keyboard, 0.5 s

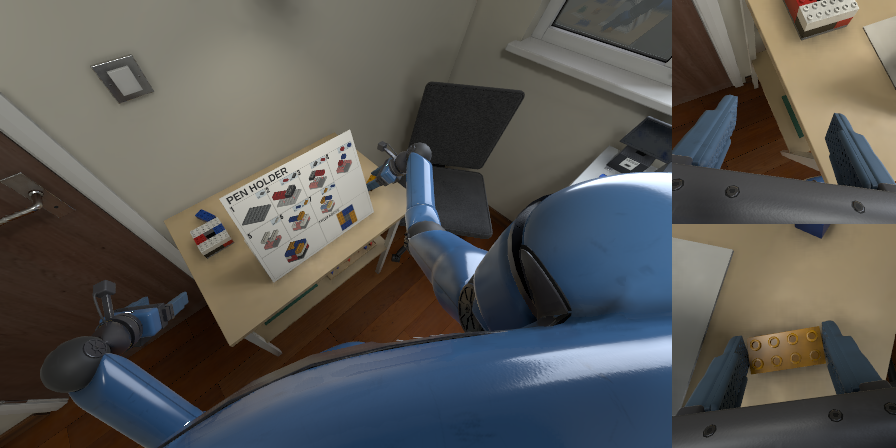R 137 724 667, -54 80 27, 45 0 90, 66. L -415 613 174, -9 77 64, 99 0 13, 80. Base. Camera 748, 0 84 54, 100 0 0

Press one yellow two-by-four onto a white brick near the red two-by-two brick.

R> d1 r20 i1 x14
